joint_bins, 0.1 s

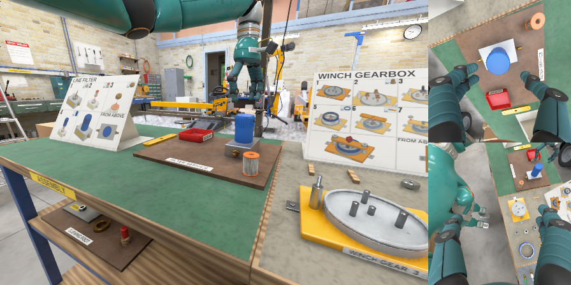R joints 100 55 -18 91 -55 110 -106, 366 -109 467, -10 62 -78, 99 17 1, 126, tips 0 -75 146, 12 74 147, -12 74 147. L joints 90 60 -53 57 -97 106 -165, 589 366 190, 0 0 -100, -100 3 0, 73, tips 0 46 146, 12 -45 147, -12 -45 147. Torso joints 470. Base. Head 46 17. Camera 173 67 206, 66 69 -30, 72 -70 0

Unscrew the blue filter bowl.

128 128 128 128 128 128 128 255 128 128 128 128 128 128 128 128 128 128 127 128 126 127 127 127 146 128 127 128 128 128 128 128 128 128 128 128 128 128 128 128
